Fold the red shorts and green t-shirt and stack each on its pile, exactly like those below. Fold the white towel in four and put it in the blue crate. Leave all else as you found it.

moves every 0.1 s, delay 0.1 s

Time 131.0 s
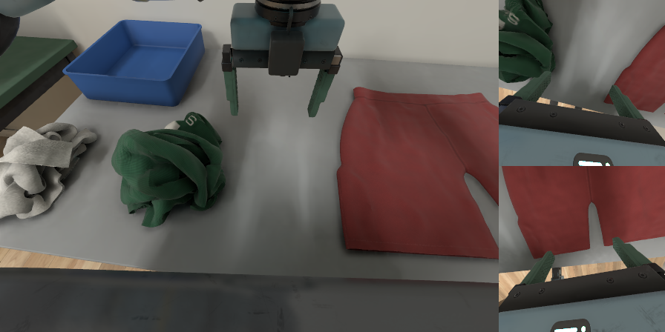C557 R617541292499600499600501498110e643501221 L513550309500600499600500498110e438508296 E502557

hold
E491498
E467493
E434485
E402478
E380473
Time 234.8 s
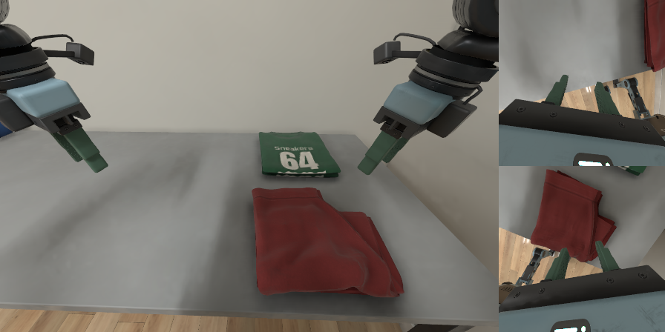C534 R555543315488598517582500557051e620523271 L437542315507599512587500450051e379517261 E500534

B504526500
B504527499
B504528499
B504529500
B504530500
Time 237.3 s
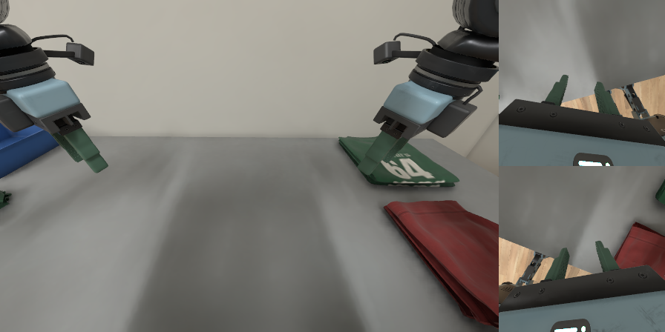C534 R555543315488598517582500557051e622523271 L438543315507599512587500450051e381517260 E500534

B506540499
B506541499
B506541499
B506541499
B506540499
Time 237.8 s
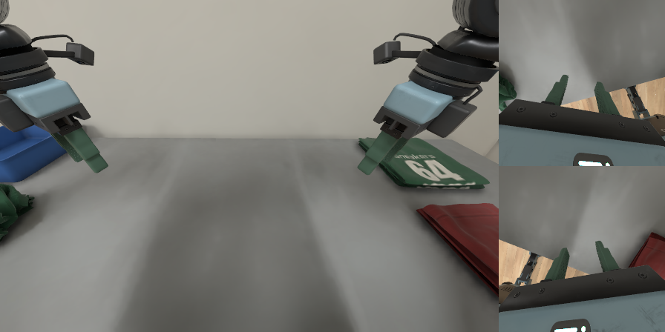C534 R555543315488598517582500557051e622523271 L438543315507599512587500450051e381517260 E500534

B506540500
B506541500
B507541499
B507540499
B506540499
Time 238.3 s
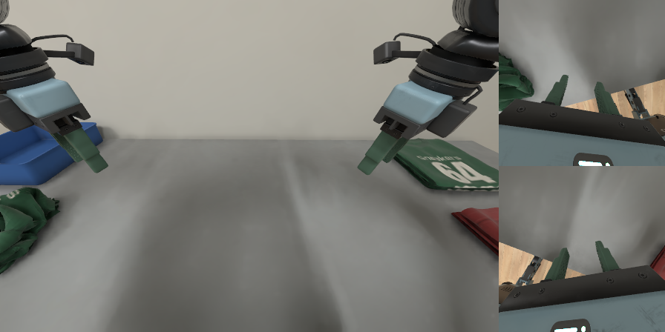C534 R555543315488598517582500557051e622523271 L438543315507599512587500450051e381517261 E500534

B506540499
B506540499
B506540500
B506540500
B506539499
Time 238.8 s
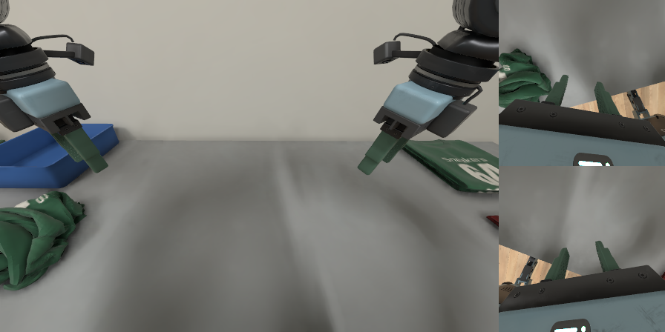C534 R555543315488598517582500557051e622523271 L438543315507599512587500450051e381517260 E500534

B506539499
B506538499
B506538499
B506538499
B505537499
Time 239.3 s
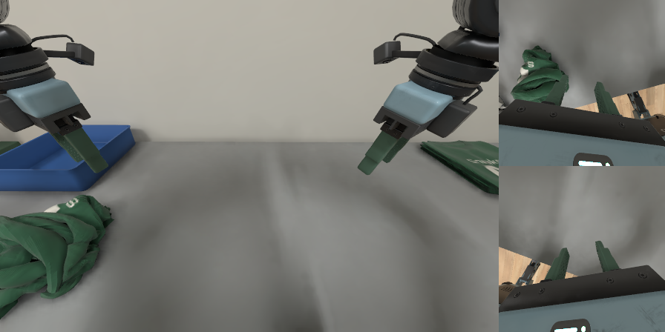C534 R555543315488598517582500557051e622523271 L438543315507599512587500450051e381517260 E500534

B505536500
B505536500
B506535499
B506535499
B505534499
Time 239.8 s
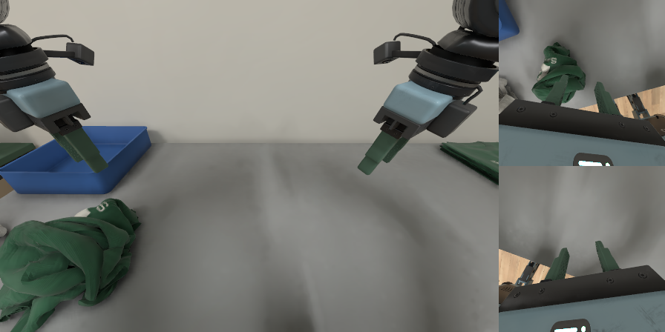C534 R555543315488598517582500557051e622523271 L438543315507599512587500450051e381517261 E500534

B505534499
B505533500
B505532500
B505531499
B505531499
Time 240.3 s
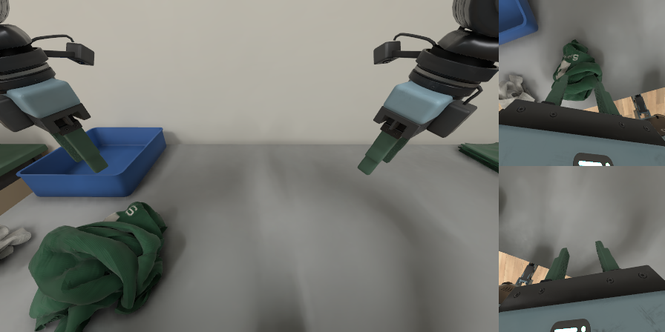C534 R555543315488598517582500557051e622523271 L438543315507599512587500450051e381517260 E500534

B504530500
B504529500
B504528499
B504527499
B504526500
